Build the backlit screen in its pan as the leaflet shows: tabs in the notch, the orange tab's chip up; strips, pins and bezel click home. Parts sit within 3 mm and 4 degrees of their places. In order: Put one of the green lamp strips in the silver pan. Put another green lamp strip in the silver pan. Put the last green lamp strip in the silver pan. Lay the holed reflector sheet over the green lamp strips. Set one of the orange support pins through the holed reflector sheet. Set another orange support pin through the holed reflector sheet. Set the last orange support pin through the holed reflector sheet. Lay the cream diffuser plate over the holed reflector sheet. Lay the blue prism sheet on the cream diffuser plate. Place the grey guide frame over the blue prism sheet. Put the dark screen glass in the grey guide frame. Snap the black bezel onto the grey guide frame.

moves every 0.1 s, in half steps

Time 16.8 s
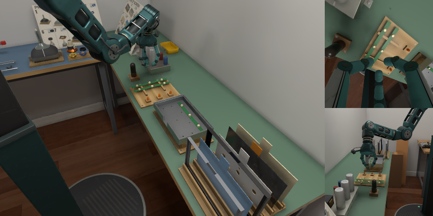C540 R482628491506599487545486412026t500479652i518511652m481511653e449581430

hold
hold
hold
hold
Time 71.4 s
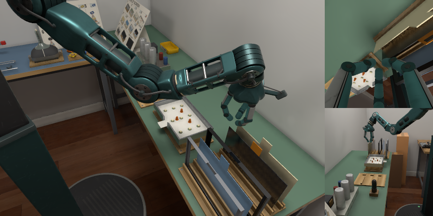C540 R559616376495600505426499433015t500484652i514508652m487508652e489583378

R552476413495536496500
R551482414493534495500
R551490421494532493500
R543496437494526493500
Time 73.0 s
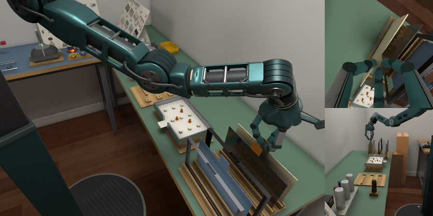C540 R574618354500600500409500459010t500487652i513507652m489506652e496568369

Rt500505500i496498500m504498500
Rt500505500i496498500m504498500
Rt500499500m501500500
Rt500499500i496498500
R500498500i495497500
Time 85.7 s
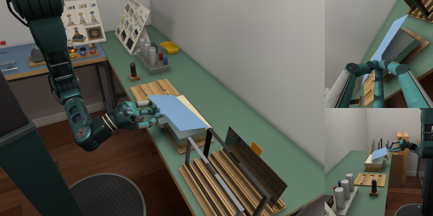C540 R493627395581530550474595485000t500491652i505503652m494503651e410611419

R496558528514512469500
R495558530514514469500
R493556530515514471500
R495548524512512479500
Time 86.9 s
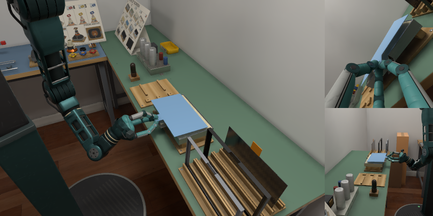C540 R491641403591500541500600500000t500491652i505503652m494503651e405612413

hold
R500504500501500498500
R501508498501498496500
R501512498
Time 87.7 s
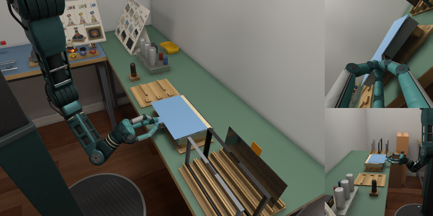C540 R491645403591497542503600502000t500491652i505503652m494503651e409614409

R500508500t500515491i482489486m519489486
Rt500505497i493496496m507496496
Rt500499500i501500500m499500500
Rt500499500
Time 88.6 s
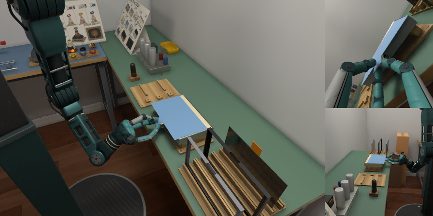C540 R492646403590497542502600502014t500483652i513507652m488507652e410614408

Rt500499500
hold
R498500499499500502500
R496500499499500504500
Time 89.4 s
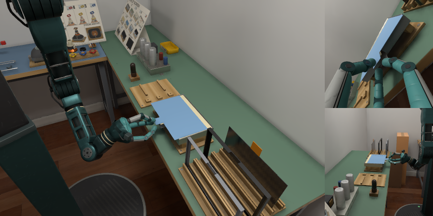C540 R488646401590514541487599494016t500483652i515508652m486508652e409612418

R483504494487502529500
R487508495487500529500
R492510497489500524500
R497508497492500516500
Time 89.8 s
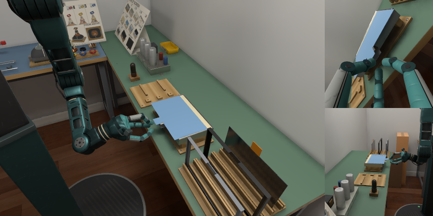C540 R485648400586535538468594486016t500483652i515508652m486508652e412609427

R500504500497500509500
R500500500
hold
hold
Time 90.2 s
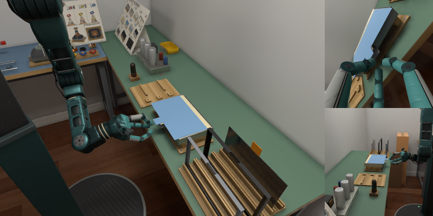C540 R485648400585537538466593485016t500483652i515508652m486508652e411608428

R504500501
R508500503
R511500504
R513500505
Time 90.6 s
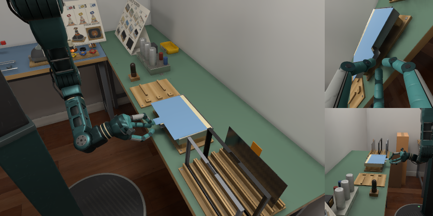C540 R487648401585537538466593485016t500483652i515508652m486508652e409608427

R515500506
R515500506
R515500506
R513500505
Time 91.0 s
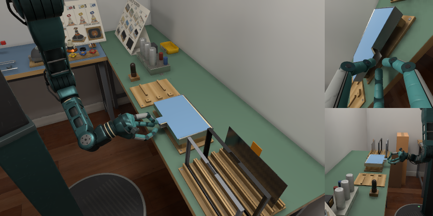C540 R490649402585537538466593485016t500483652i515508652m486508652e404608424

R509500503
R508502503
hold
R502500501
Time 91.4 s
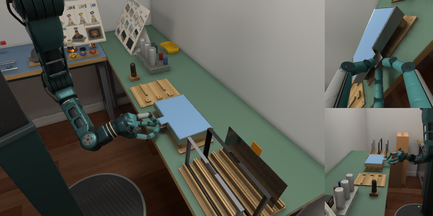C540 R491649403585537538466593485016t500484652i515508652m486508652e402609422

Rt500499501
hold
R499500497t500498501
R495496492497500501500
R492492482496498505500t500495501i502501500m497502500
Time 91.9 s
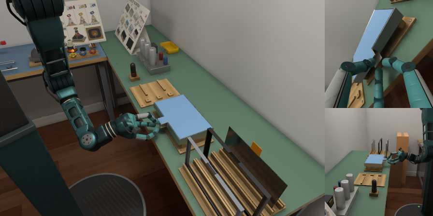C540 R491648401584538538465592484017t500483653i515509652m486508652e403609423

R497482463493498512500t500497500
R504470442490498520500
R517458425488496527500
R529450417486496533500
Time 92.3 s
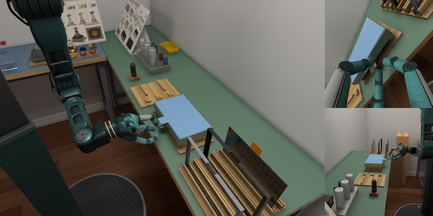C540 R493642388576554536451584476022t500480653i516510652m483510652e409610422

R536444415485496535500
R538444414483496534500
R540444417483498534500
R543446420485498535500
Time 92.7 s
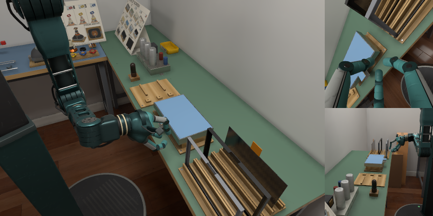C540 R500631370558576529433565465022t500480652i517510652m483510652e418615403

R544446420485500535500
R548448422483502534500
R551454425482502536500
R556460429482502536500
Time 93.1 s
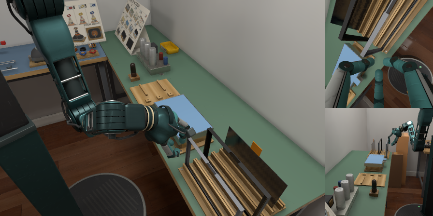C540 R510621353536591519418541459022t500480652i517510652m483510652e437614379

R564466432483504534500
R567474435483504534500
R569484440484504532500
R566492448484504530500
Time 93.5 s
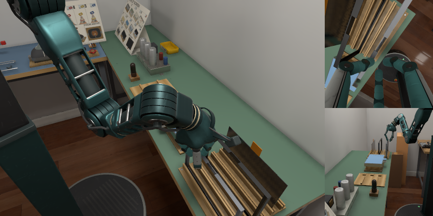C540 R524616340512599507410514458022t500480652i517510652m483510652e458602364

R556496459486504527500
R543500469487502519500
R523502483492502510500
hold
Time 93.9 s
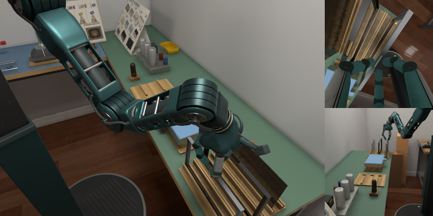C540 R531616334499600500409500459022t500480652i517510652m483510652e470593360

hold
R498500499
hold
R500508500
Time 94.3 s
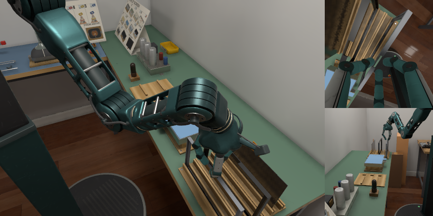C540 R531616334500600500409500459022t500480652i517510652m483510652e470594360

R497516501
R496520500
R496522500501498498500
R497520501
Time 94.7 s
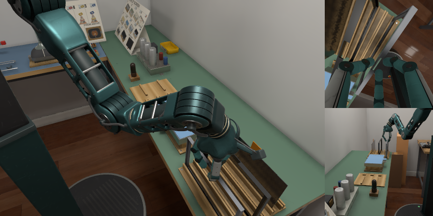C540 R530621334501600500409501459022t500480652i517510652m483510652e468595361

R500516500t500503500i498499500m502499500
Rt500505500i496498500m504498500
R502504501t500505500
R503500503t500505500i496498500m504497500
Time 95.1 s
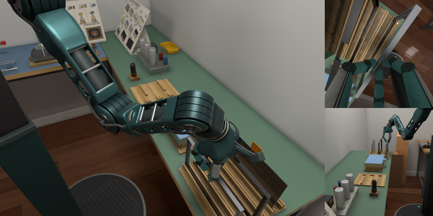C540 R531623334501600500409501459014t500485653i513508652m486508653e468596362

R503500503t500505500i496497500m505497500
R504498501t500505500i496497500
Rt500500499i495497500m505497500
R502500501t500499499i494497499m505497500
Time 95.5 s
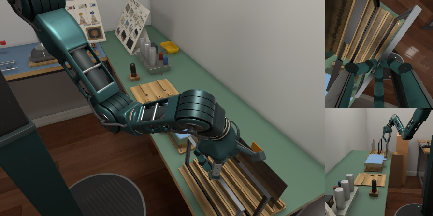C540 R531622334501600500409501459007t500486653i511506654m491505653e468596362

Ri494496499m505497500
Rt500502499i498499498m501499499
Rt500510496i490494493m510494493
R500496500t500514493i484491489m515491489
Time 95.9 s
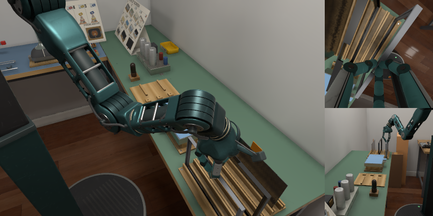C540 R531622334501600500409501459001t500488652i507504652m494503652e468596362

R500492500m514492490
R497482503t500514493i483490488m516490488
R492472505501498496500t500516491i480489485m519489485
R481458516507496492500t500518490i477487483m522487483
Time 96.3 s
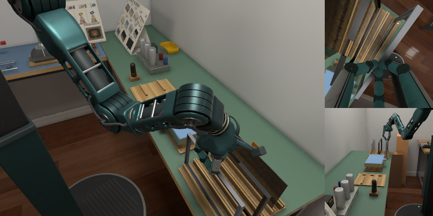C540 R530618335503600501409503458000t500489651i506503651m495503651e468595361

R469448527513492488500t500517490i479488484m521488484
R455444541519488484500t500519488i476486481m523487481
R442446553525486479500t500521487i474485478m526485478
R432458562526486476500t500523485i472484475m528484475
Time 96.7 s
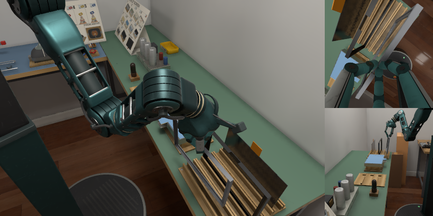C540 R521606345516597516415521452000t500490651i506503651m495503651e463598360

R426472568526486476500
R420486573526486476500i472484475
R418498576524488475500
R418510576522492474500
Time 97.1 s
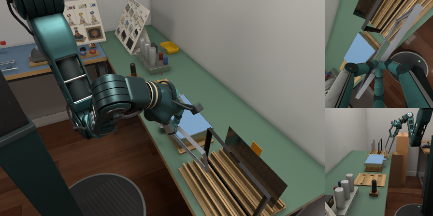C540 R504604361531589533425545451000t500490651i505503651m495503651e447608366

R423520576522494474500
R434526574523498472500
R450530571522500470500
R471534566521504467500
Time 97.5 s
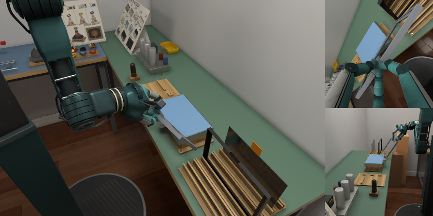C540 R492609376549574546438567459000t500490651i505503651m495503651e428616386

R489538560519506466500
R503542555516508468500t500521487i474485479m526485478
R513544552516510468500t500516491i480488485m520488485
R519546552517512466500
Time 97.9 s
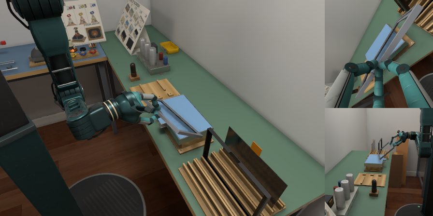C540 R494617388568553551454585472000t500490651i506503651m495503651e416615408

R521546553515512465500
R521548553514514467500
R523548553514516467500
R521548553514516469500m521488484
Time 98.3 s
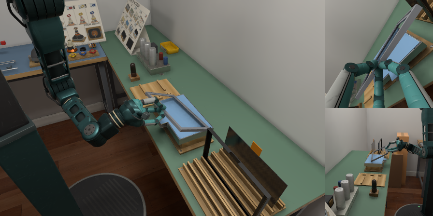C540 R499627400583529547475596486000t500490651i506503651m495503651e405611417

R520548550513516471500t500517489i478487483m522487482
R515542540509514476500t500516490i479488484m521488484
R512532530507510481500
R507516515503506491500i479488485
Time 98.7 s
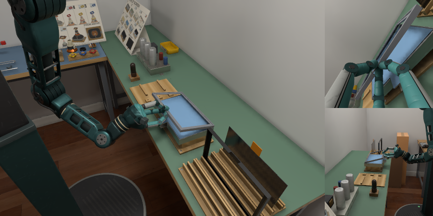C540 R502634407590512541489599495000t500490651i506503651m495503651e397611409

hold
R500500500
hold
hold
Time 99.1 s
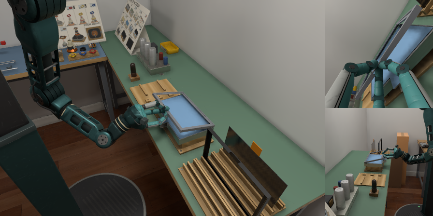C540 R502635408591512541489599495000t500490651i506503651m495503651e397611407

R502504501501500498500
R504510501501502496500
R504514501504502495500
R502516501505502493500
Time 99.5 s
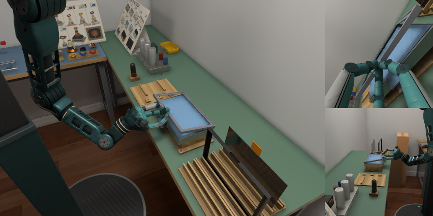C540 R503637408591509540492600497000t500490651i506503651m495503651e398612406

R500514500
R498512499501500496500
R498508499499500502500
R498506499497500509500
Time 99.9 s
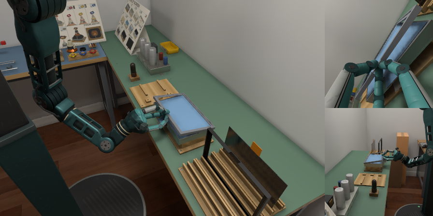C540 R502639408591508540492600498000t500490651i506503651m495503651e400612405

R498502499493500514500
R496502499491500518500
R498500499492500521500
R498500499492500521500
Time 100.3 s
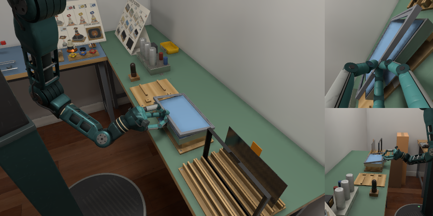C540 R502640407589522539479597492000t500489651i506503651m495503651e396611408

R498500499490500520500
R498500499490502520500
R498500499491500518500
R498500499491500518500t500518490i478488483m522487482
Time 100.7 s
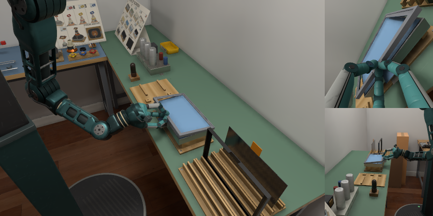C540 R501640407585537537466593485000t500490651i505503651m495503651e392609410

R498500499494500517500t500516491i480488485m521488484
R498500499495500513500t500519489i477487482m524486481
R498500499497500507500t500516491i480488485m521488484
Rt500519489i477487481m524486481
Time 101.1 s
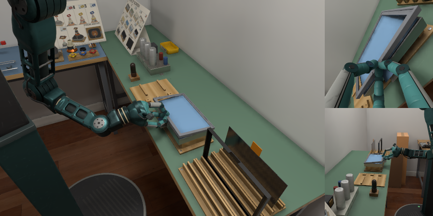C540 R501641407582545535459589482000t500490651i505503651m495503652e391608411

Rt500521487i474485478m526485477
Rt500523485i472484475m529483474
Rm528484474
R496500499t500517490i479488483m521488483
R489500494t500506497i494496495m506496495
R468498484t500498501i505503501m495503501
R445494475t500497501i506503501m494503501
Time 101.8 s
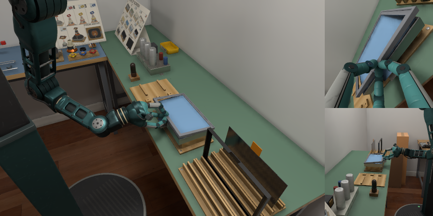C540 R499641406582545535458589482001t500489651i507504651m494504651e391607414

R445490471499500502500t500496501i506504501m494504501
R480484469497500508500t500495501i506503501m494503501
R516476461495498513500
R541466447491496518500
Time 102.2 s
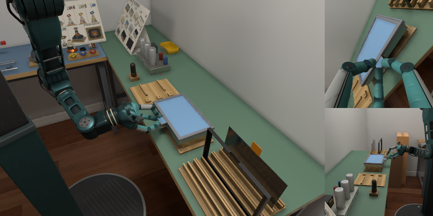C540 R494637399580550534454587481014t500484653i513508652m487508653e399607424

R552458434489496524500
R559454428488496527500
R564452430489498530500
R569454434489498530500
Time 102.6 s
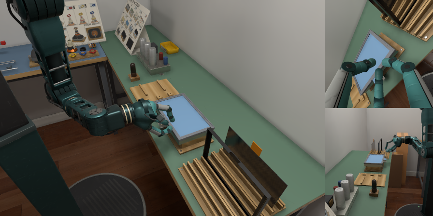C540 R506629384567567531439574472016t500484653i514508653m486508653e411614408

R571456435487498529500
R574458438487498529500
R578458439487500529500
R581460443486502531500
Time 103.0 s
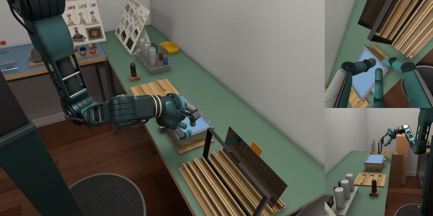C540 R521620371551583525425556465016t500484653i514508653m486508653e434615386

R584462446486502531500
R588466452484500530500
R591470455484500532500
R596476459484502532500
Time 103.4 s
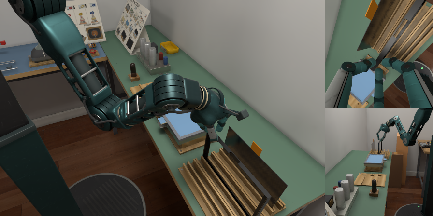C540 R539614360529594515414533460016t500484653i514508653m486508653e461604372

R597482462484502530500
R596490465483502528500
R588496469484502526500
R572502478488500521500
